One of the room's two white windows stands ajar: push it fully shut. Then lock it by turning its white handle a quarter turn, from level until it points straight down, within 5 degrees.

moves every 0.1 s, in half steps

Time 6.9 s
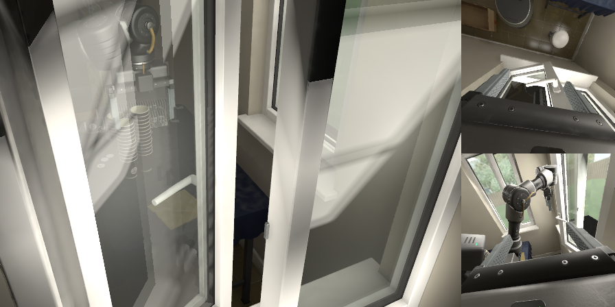C532 R345582423591510541541503409110e263623361 L456608454500600500590500544110e394570469

hold
L502502506506504501500
L506504515516512501494
L515512531532526499500
L524520547546538496500
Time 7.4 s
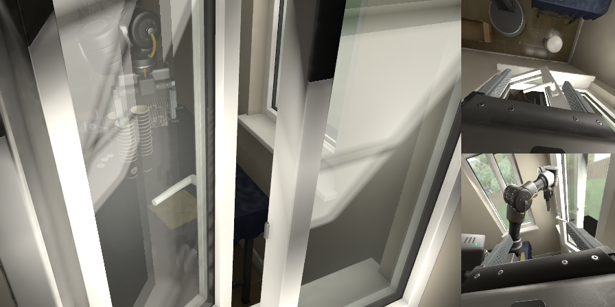C532 R345582423591510541541503409110e263623361 L458610458501599513594495534104e393571466

L522520544542536497500e479506481
L512512523525520497500e479490512
Le479480535
Le481480538
Le483482535
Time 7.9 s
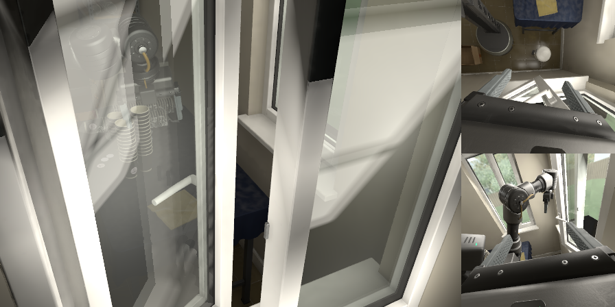C532 R345582423591510541541503409110e263623361 L460612463505596528597489521104e388570468

Le485484533
Le487486529
hold
Le492490523
hold
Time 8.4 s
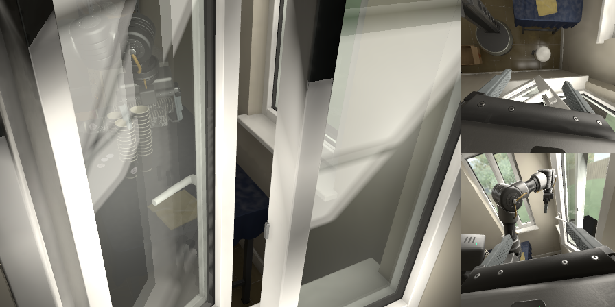C532 R345582423591510541541503409110e263623361 L460612462505596528597489521104e386567473

Le496492525
hold
hold
Le509494516
hold
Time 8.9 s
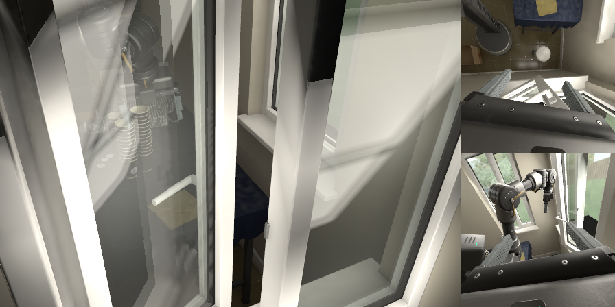C532 R345582423591510541541503409110e263623361 L460612462505596528597488520104e385566477

Le516496518
L501500502498500501495
L514518509502516496500e503508480
L533546518509542489491e473528418
L544570510502564482500e456536401
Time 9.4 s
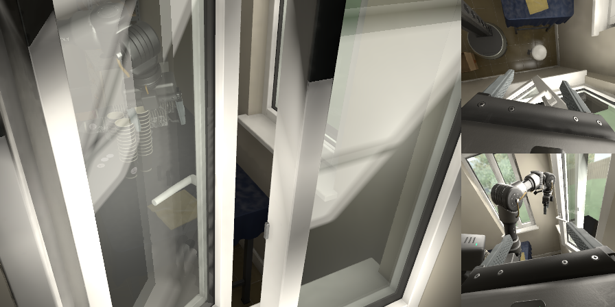C532 R345581424591510541541502409110e263623361 L464617465515595529599484504094e386567473

L546574489478574479495e461524439
L537568473452576478500
L527562468437576474495
L511552465431574466500e488482538
L499544454430568457496e504492519
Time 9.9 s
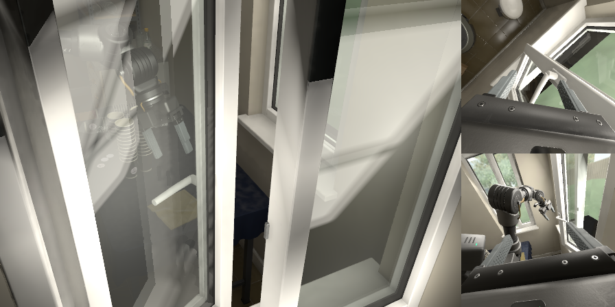C532 R345581423590510541541502409110e263623361 L470633458537589473580454460080e380568470

L489532444435560451500e521498505
L483524436442548448500e538502502
L483514446454534454500e545498514
L487510465465522466500
L492502486478514479500
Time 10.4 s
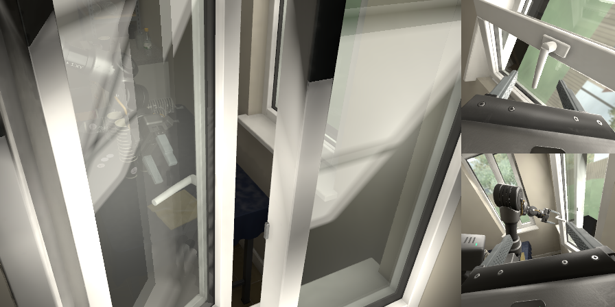C532 R345582422591510541541503409110e263623361 L467637445547553430544417466080e387568472

L496502498490508490497
L497500500498502497497
L498502497500500500497
L496500495501500502500
hold
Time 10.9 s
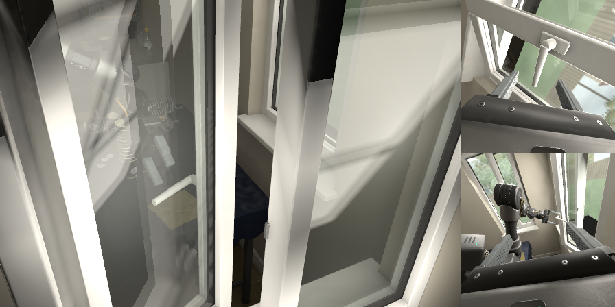C532 R345582422591510541541503409110e263623361 L466637445547551428541415467077e390567474

L501500502
hold
hold
hold
hold
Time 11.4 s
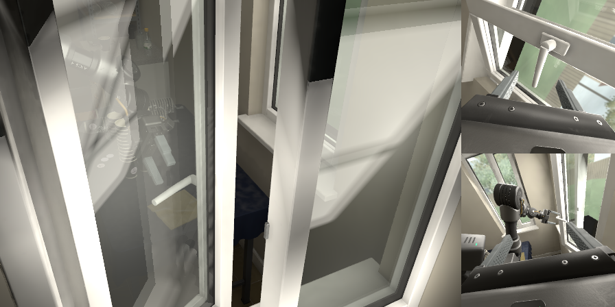C532 R345582423591510541541503409110e263623361 L467637446547551428541415467077e390567474

hold
L502506486500500500489
L507514473500500500477
L511524457
L514526448500500500481
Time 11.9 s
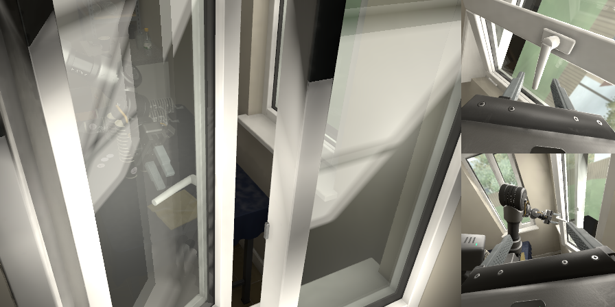C532 R345582423591510541541503409110e263623361 L468640440547551428541415467047e391570470

L514526448
L514524455499500498490
L512518472
L508512484
hold
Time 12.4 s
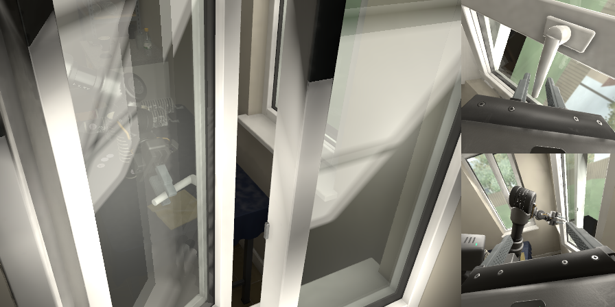C532 R345582423591510541541503409110e263623361 L471645431547550428541415467032e394575461

L502502499
hold
L500500500500500500468
hold
hold
hold
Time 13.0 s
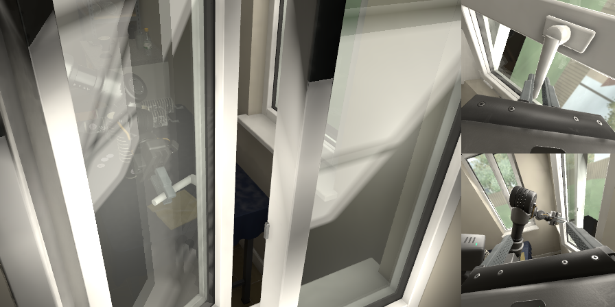C532 R345582423591510541541503409110e263623361 L471645431547550427541415468017e394575460

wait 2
L506502498501502502500
L516502491501506502500e519496516
L532502479501514502500e542492534
L549502465500522500500e564498538
L564502451500528500500e583512529
